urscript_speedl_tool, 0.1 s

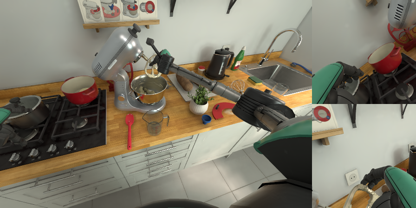R -3 296 668, -50 58 64, 63 -27 73, 67, tips 14 7 125, 24 88 125, 6 90 125, -10 43 56, -22 42 51. L -454 349 259, -11 90 41, 24 43 -87, 96, tips 15 12 123, 21 -106 124, 4 -106 125, -13 -107 122, -28 -104 102. Base. Head -21 43. Camera 1514, 0 69 73, 100 0 0

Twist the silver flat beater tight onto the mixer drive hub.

speedl(in_tool([0.002, 0.007, 0.017, 0.48, -0.15, 0.02]), a=5) # right
rq_move(116) # right
set_thumb([0.000, 0.000, 0.000]) # right
set_index([0.000, 0.000, 0.000]) # right
set_middle([0.000, 0.000, 0.000]) # right
set_ring([0.000, 0.000, 0.000]) # right
set_little([0.000, 0.000, 0.000]) # right
speedl(in_tool([0.000, 0.000, 0.000, 0.00, 0.00, 0.00]), a=5) # left
rq_move(0) # left
set_thumb([0.000, 0.000, 0.000]) # left
set_index([0.000, 0.000, 0.000]) # left
set_middle([0.000, 0.000, 0.000]) # left
set_ring([0.000, 0.000, 0.000]) # left
set_little([0.000, 0.000, 0.000]) # left
set_base([0.000, 0.000, 0.00])
set_head([0.00, 0.00])
